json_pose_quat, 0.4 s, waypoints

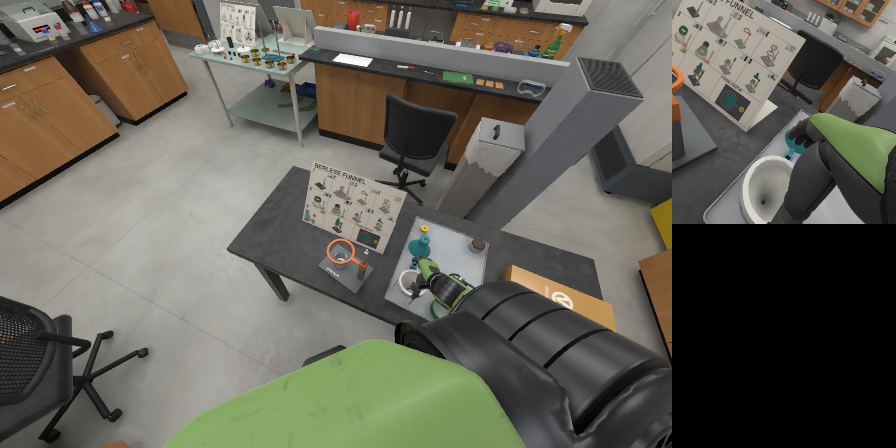R 291 -387 149, 9 13 -99, 82 -57 0, 96, tips 15 -22 118, 21 115 119, 4 116 120, -12 116 116. Base. Camera 117 -26 912, 53 -20 -83, -35 -94 0
{"arm": {"position": [0.291, -0.387, 0.149], "rotation": [0.036, -0.885, -0.460, -0.068], "gripper": 0.096, "thumb": [0.015, -0.022, 0.118], "index": [0.021, 0.115, 0.119], "middle": [0.004, 0.116, 0.120], "ring": [-0.012, 0.116, 0.116]}, "base": [0.000, 0.000, 0.000]}

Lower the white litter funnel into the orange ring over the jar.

{"arm": {"position": [0.287, -0.392, 0.143], "rotation": [0.033, -0.883, -0.463, -0.064], "thumb": [0.015, -0.021, 0.118]}}
